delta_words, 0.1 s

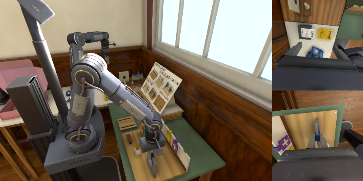R 57 614 439, 0 100 2, -95 0 -30, 16. L -286 396 1291, 0 100 0, 31 0 -95, 110. Base. Camera 719, -2 49 87, 100 3 0

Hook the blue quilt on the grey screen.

R right 0 open 12 L right 0 B500500500
